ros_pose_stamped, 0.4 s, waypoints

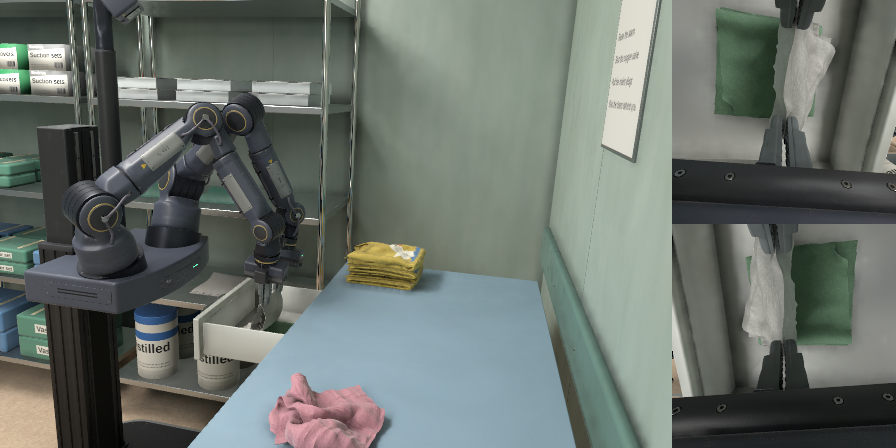R 385 64 831, -12 18 -98, 99 2 -12, 3. L 385 168 831, -11 -16 -98, -99 -2 11, 4. Base. Camera 932 -1293 1409, -24 94 -24, 97 26 3
right_pose: {position: {x: 0.3850, y: 0.0638, z: 0.8314}, orientation: {x: -0.698, y: -0.707, z: -0.023, w: 0.108}}
right_gripper: {position: 0.0029}
left_pose: {position: {x: 0.3847, y: 0.1679, z: 0.8314}, orientation: {x: 0.713, y: -0.695, z: 0.018, w: 0.097}}
left_gripper: {position: 0.0036}
base: {forward: 0.0000, left: 0.0000, turn_left: 0.000}

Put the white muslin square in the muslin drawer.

right_pose: {position: {x: 0.4199, y: 0.0639, z: 0.8009}, orientation: {x: -0.696, y: -0.712, z: -0.051, w: 0.078}}
right_gripper: {position: 0.0034}
left_pose: {position: {x: 0.4198, y: 0.1676, z: 0.8008}, orientation: {x: 0.711, y: -0.698, z: 0.051, w: 0.069}}
left_gripper: {position: 0.0057}
base: {forward: 0.0001, left: 0.0000, turn_left: 0.000}
